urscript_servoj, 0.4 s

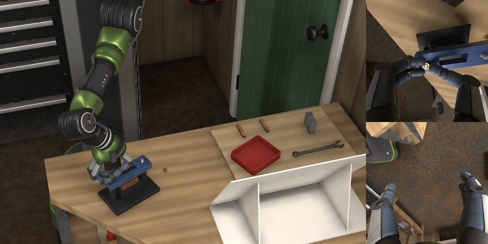R joints -2 55 20 1 -115 2, 662 -198 184, 0 0 -100, 100 0 0, 126, tips 0 -75 146, 12 74 147, -12 74 147. L joints -11 35 43 -30 -104 -51, 613 169 100, 0 -1 -100, -47 88 -1, 5, tips 0 12 128, 12 -10 130, -12 -10 130. Torso joints 828. Base. Camera 1667 448 1285, -74 -6 -67, -8 100 0
servoj([-0.0350, 0.9557, 0.3535, 0.0246, -2.0067, 0.0373]) # right
rq_move(0) # right
set_thumb([0.000, -0.075, 0.146]) # right
set_index([0.012, 0.074, 0.147]) # right
set_middle([-0.012, 0.074, 0.147]) # right
servoj([-0.1976, 0.6067, 0.7573, -0.5281, -1.8079, -0.8885]) # left
rq_move(245) # left
set_thumb([0.000, 0.012, 0.128]) # left
set_index([0.012, -0.010, 0.130]) # left
set_middle([-0.012, -0.010, 0.130]) # left
set_torso([0.828])
set_base([0.000, 0.000, 0.0000])

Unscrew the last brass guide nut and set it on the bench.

servoj([-0.0351, 0.9574, 0.3494, 0.0247, -2.0044, 0.0375]) # right
servoj([-0.2248, 0.3687, 1.1415, -0.6880, -1.3484, -1.7349]) # left
rq_move(228) # left
set_thumb([0.000, 0.016, 0.128]) # left
set_index([0.012, -0.015, 0.130]) # left
set_middle([-0.012, -0.015, 0.130]) # left
